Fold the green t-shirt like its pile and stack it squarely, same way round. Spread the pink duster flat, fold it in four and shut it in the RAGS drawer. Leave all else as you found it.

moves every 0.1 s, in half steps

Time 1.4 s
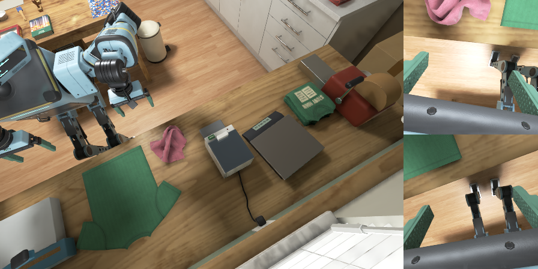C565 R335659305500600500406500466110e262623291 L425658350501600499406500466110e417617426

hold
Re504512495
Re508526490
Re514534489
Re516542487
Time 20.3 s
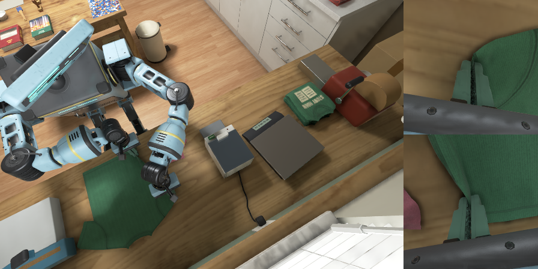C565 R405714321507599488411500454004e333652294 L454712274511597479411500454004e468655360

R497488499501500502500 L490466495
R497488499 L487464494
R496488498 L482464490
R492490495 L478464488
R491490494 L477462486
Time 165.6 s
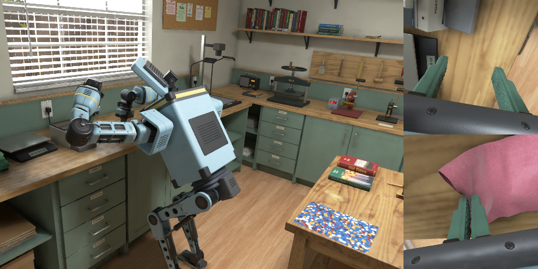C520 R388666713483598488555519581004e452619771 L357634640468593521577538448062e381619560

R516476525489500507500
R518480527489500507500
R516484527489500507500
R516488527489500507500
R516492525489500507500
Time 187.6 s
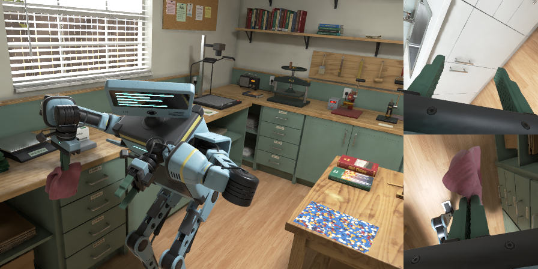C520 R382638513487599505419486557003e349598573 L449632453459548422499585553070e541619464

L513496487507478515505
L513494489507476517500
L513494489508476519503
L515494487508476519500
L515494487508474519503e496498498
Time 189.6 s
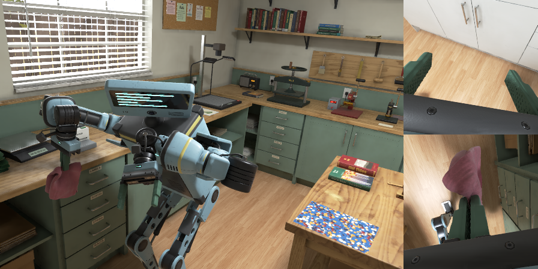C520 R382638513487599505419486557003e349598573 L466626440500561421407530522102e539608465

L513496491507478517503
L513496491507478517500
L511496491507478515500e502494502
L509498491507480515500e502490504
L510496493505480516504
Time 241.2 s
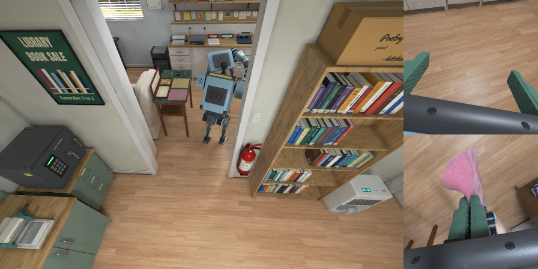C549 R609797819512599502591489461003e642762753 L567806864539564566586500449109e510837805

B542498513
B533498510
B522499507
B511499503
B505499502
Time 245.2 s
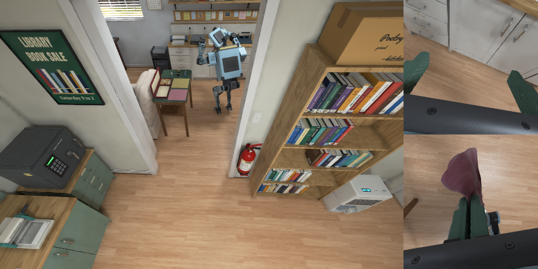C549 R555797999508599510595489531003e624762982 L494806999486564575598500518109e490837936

B556486540
B550487536
B544489532
B537490527
B529492521
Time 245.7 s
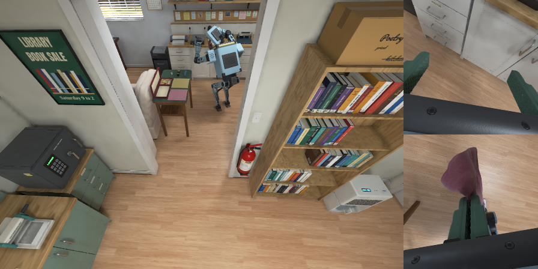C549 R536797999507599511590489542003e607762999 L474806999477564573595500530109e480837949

B520494515
B512497509
hold
hold
hold
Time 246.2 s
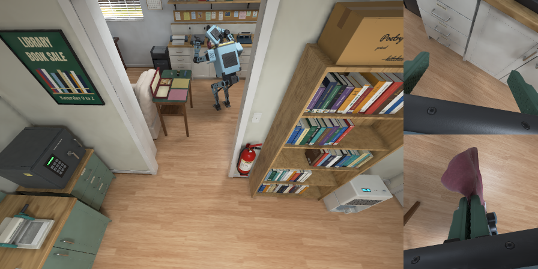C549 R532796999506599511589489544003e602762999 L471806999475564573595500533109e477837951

hold
hold
hold
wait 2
B500499504
B501496512
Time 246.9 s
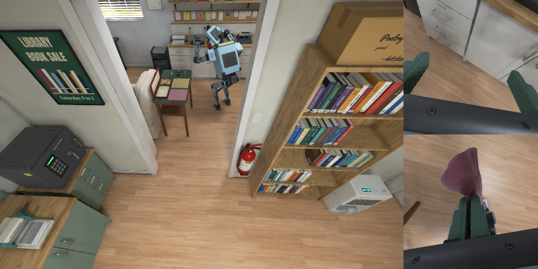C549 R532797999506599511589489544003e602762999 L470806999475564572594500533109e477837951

B502492523
B503488533
B504485543
B505482553
B506480560
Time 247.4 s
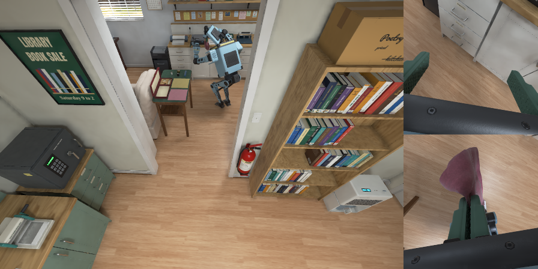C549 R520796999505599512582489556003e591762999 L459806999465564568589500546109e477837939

B507477567
B508475572
B508474575
B508474577
B508474578
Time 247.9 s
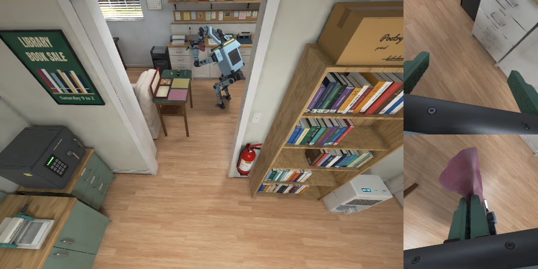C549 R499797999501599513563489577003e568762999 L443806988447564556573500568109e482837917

B508474577
B508475575
B507476571
B507478566
B506480558
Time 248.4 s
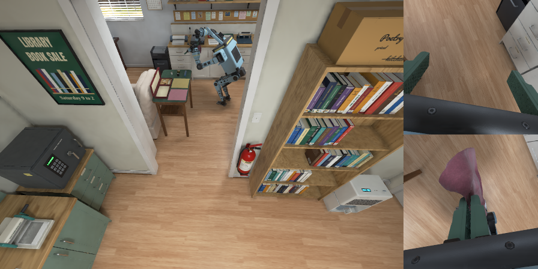C549 R481796995498599513540489591003e544762999 L436806954434564539551500586109e492837897

B505483550
B504486541
B503489531
B501493520
B500497510
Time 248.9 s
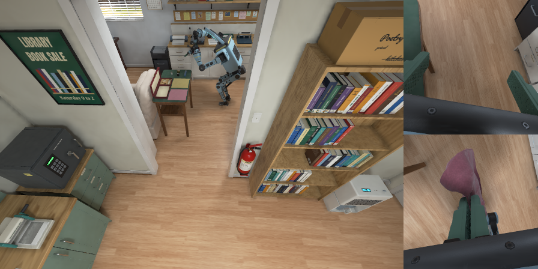C549 R475797984496599512526489596003e532762999 L435806936429564530539500592109e499837888

hold
hold
hold
hold
hold
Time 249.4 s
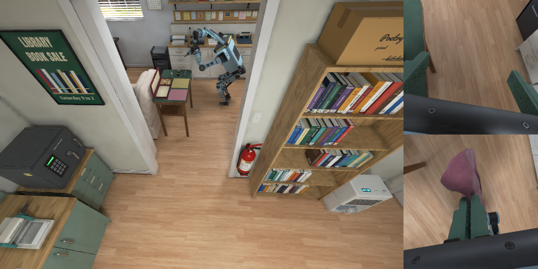C549 R475797983496599512526489596003e532762999 L436806935429564529538500592109e500837887

hold
hold
hold
hold
hold
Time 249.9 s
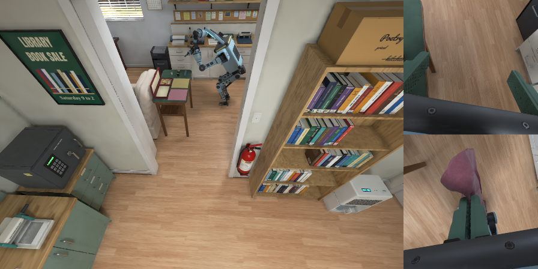C549 R475797983496599512526489596003e532762999 L436806935429564529538500592109e500837887

hold
B500500503
B500498510
B499496519
B499495528
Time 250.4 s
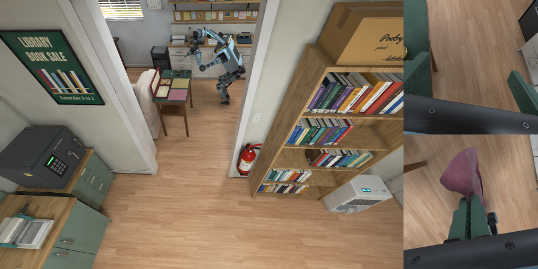C549 R474797980496599512523489597003e530762999 L436806931428564527535500594109e502837885

B499494536
B499492544
B499490552
B499489558
B498488564
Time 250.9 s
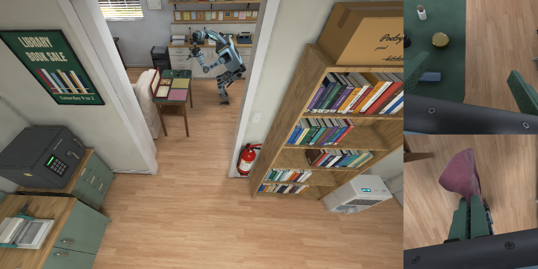C549 R471797960494599511506489599003e518762999 L442806905424564514518500598109e515837871

B498487569
B499486574
B499486577
B498485579
B498485580
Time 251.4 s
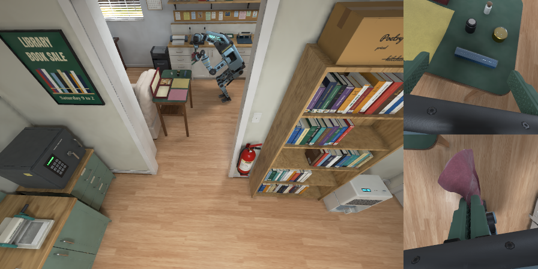C549 R474797927491599509478489597003e504762992 L462806867424564492490500600109e541837855

B499485581
B499485580
B498486578
B498486576
B499487571
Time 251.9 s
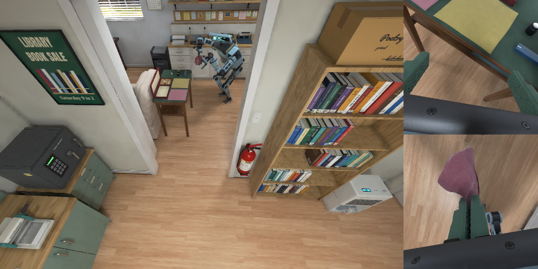C549 R487796895489599506450489586003e497762966 L494806833429564470461500592109e573837846

B499487567
B499489561
B499490554
B499491547
B498492541
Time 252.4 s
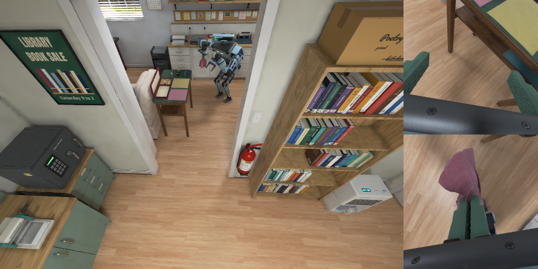C549 R503797874487599503432489572003e496762945 L523806816438564455441500581109e597837846

B499494532
B499496523
B500498514
B500499506
B499499505
